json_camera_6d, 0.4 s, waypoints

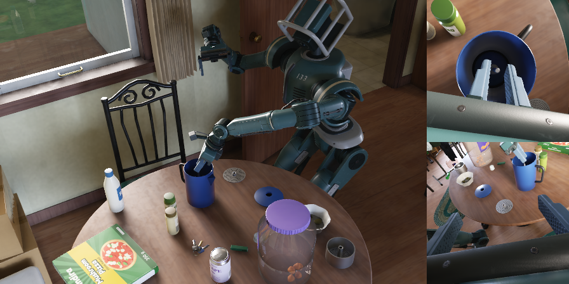R 13 -302 2026, 13 87 -47, -99 14 0, 110. L -55 91 1807, -43 66 62, 20 -59 78, 22. Base. Camera 1317, -5 -80 -60
{"right": {"position": [0.013, -0.302, 2.026], "rotation": [-0.066, -0.469, -0.881, -0.990, 0.144, -0.002], "gripper": 0.110}, "left": {"position": [-0.055, 0.091, 1.807], "rotation": [-0.877, -0.464, -0.124, 0.205, -0.595, 0.777], "gripper": 0.022}, "base": [0.000, 0.000, 0.000]}

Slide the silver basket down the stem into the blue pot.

{"right": {"position": [0.013, -0.302, 2.026], "rotation": [-0.066, -0.469, -0.881, -0.990, 0.144, -0.002], "gripper": 0.110}, "left": {"position": [-0.005, 0.079, 1.767], "rotation": [-0.900, -0.366, -0.239, 0.033, -0.601, 0.799], "gripper": 0.036}, "base": [0.000, 0.000, 0.000]}
